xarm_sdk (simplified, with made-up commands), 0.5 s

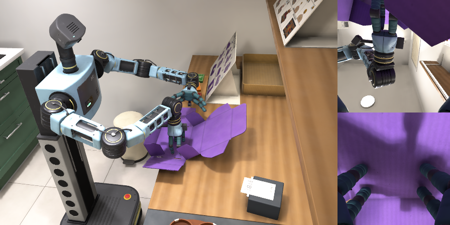R 523 -51 879, 8 0 -100, 1 100 0, 68, tips 18 -42 131, 19 42 132, -19 42 131, -19 -42 131. L 543 92 998, -2 -100 -9, 100 -2 -2, 112, tips 19 88 118, 19 -88 118, -19 -88 118, -19 87 118. Base. Camera 736 -1126 1838, -18 80 -58, 98 18 -6
right.set_servo_cartesian([523.2, -51.5, 879.0, 179.9, 4.5, 179.2])
right.set_gripper_position(519)
right.move_thumb(18.4, -42.2, 131.4)
right.move_index(18.6, 42.2, 131.7)
right.move_middle(-18.6, 41.9, 130.8)
right.move_ring(-18.6, -41.9, 131.0)
left.set_servo_cartesian([543.3, 92.1, 998.2, -169.4, 85.0, 99.3])
left.set_gripper_position(850)
left.move_thumb(18.9, 88.1, 117.6)
left.move_index(18.6, -87.8, 117.8)
left.move_middle(-18.6, -87.8, 117.9)
left.move_ring(-18.6, 87.4, 118.0)
base.move(0.0, 0.0, 0.0)

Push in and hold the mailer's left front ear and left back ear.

right.set_servo_cartesian([524.1, -52.5, 868.3, 180.1, 5.1, 178.8])
right.set_gripper_position(500)
right.move_thumb(19.1, -41.1, 131.3)
right.move_index(18.6, 41.1, 132.5)
right.move_middle(-18.6, 42.9, 130.6)
right.move_ring(-18.6, -42.0, 131.0)
left.set_servo_cartesian([544.2, 91.9, 969.3, -113.8, 77.6, 154.4])
left.move_thumb(18.9, 88.2, 117.5)
left.move_index(18.6, -88.1, 117.6)
left.move_middle(-18.6, -88.1, 117.7)
left.move_ring(-18.6, 88.4, 117.4)
base.move(-0.1, 0.0, 0.0)
